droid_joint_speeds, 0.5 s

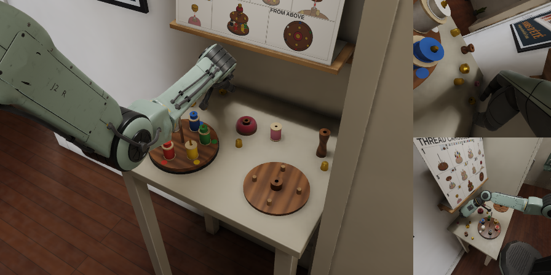R joints -17 19 66 36 -46 -101, 693 268 52, 61 -1 -79, 2 100 0, 19, tips 20 30 149, 20 83 150, 8 52 89, -14 48 80. Torso joints 787. Camera 41 -454 800, 44 56 -70, 74 -67 -8

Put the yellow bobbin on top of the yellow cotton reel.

[0.01, 0.08, -0.20, 0.25, 0.00, -0.43, 0.84, 0.000, 0.000, 0.000, 0.000, 0.000, 0.000, 0.000, 0.000, 0.000, 0.000, 0.000, 0.000, 0.000]
